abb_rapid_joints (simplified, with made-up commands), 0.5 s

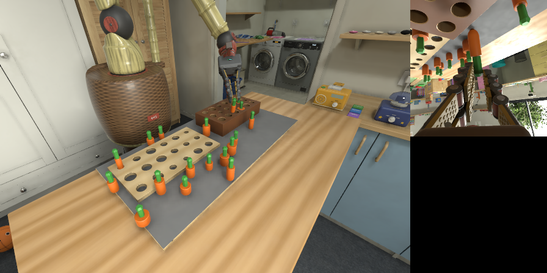R joints -45 -11 84 71 -72 60 -35, 528 182 165, 63 -53 -57, 69 72 9, 14. Torso joints 265. Camera 933 -354 419, -61 57 -55, 69 72 -2
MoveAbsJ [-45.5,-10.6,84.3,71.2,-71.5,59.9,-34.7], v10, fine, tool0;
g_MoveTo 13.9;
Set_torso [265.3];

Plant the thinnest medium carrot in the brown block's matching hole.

MoveAbsJ [-57.7,2.3,84.4,63.2,-65.0,84.5,-21.3], v200, fine, tool0;
g_MoveTo 0.1;
